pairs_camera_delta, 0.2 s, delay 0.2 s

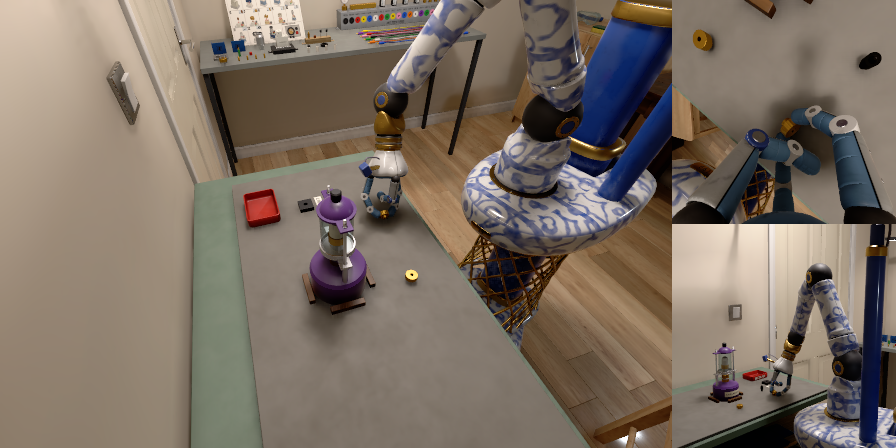R 118 -26 769, 1 95 32, -35 -30 89, 30, tips 0 28 102, 17 8 144, -20 10 145. Base. Camera 567, -2 -71 -70

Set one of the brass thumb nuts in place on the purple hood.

position x=+2 y=+3 z=+0 rotation rx=+15.1 ry=-9.1 rz=+3.5 grip=-15 thumb thumb_x=+0 thumb_y=+0 thumb_z=+0 index index_x=-6 index_y=-1 index_z=-3 middle middle_x=+6 middle_y=-2 middle_z=-2 | base forward=+0 left=+0 turn_left=+0.0
